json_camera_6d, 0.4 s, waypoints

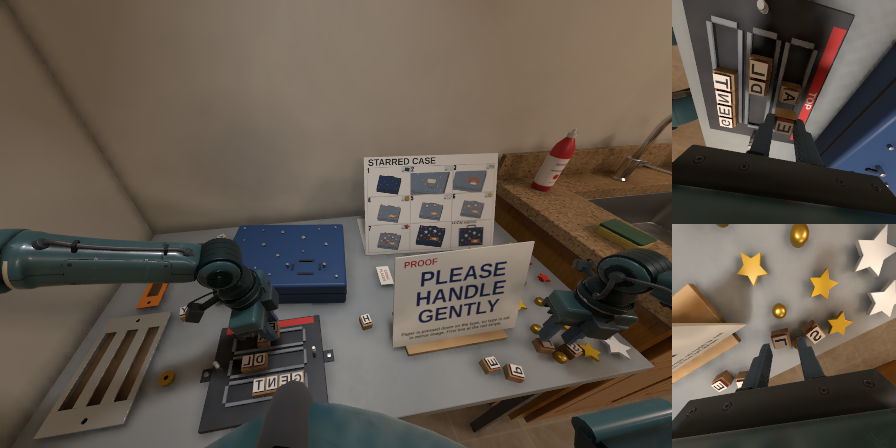R 465 236 498, 1 78 62, 99 10 -13, 35. L -135 215 494, 20 75 64, -15 -62 77, 27. Base. Camera 550, 0 -78 -62
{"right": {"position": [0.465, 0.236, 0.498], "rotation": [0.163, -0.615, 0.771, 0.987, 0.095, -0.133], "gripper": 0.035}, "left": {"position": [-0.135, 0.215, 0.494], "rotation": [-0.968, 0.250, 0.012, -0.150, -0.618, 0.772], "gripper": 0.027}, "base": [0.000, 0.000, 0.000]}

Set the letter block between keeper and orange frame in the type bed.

{"right": {"position": [0.465, 0.236, 0.498], "rotation": [0.154, -0.615, 0.773, 0.988, 0.089, -0.126], "gripper": 0.035}, "left": {"position": [-0.135, 0.218, 0.496], "rotation": [-0.968, 0.249, 0.015, -0.148, -0.621, 0.769], "gripper": 0.000}, "base": [0.000, 0.000, 0.000]}
